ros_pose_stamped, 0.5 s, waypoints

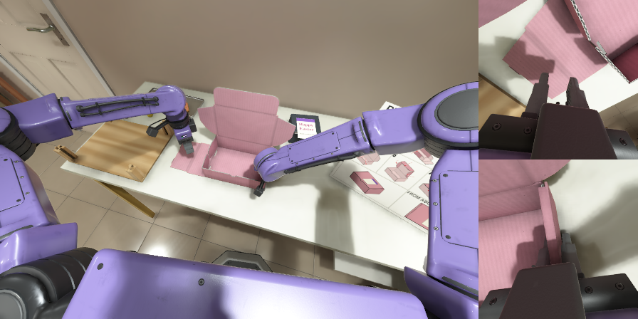R 488 -59 26, 49 -7 -87, -14 -99 0, 13. L 507 251 84, -2 0 -100, -86 -50 2, 29. Base. Head 7 56. Camera 120 9 617, 55 7 -83, 12 -99 0
right_pose: {position: {x: 0.4875, y: -0.0589, z: 0.0260}, orientation: {x: 0.964, y: -0.066, z: 0.258, w: 0.018}}
right_gripper: {position: 0.0129}
left_pose: {position: {x: 0.5067, y: 0.2510, z: 0.0838}, orientation: {x: 0.867, y: -0.498, z: -0.008, w: 0.006}}
left_gripper: {position: 0.0294}
base: {forward: 0.0000, left: 0.0000, turn_left: 0.000}
head: {pan: 0.125, tilt: 0.984}

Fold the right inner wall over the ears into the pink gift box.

right_pose: {position: {x: 0.4818, y: -0.0631, z: 0.0193}, orientation: {x: 0.964, y: -0.066, z: 0.257, w: 0.020}}
right_gripper: {position: 0.0065}
left_pose: {position: {x: 0.5111, y: 0.2888, z: 0.0643}, orientation: {x: 0.948, y: -0.319, z: -0.005, w: 0.001}}
left_gripper: {position: 0.0154}
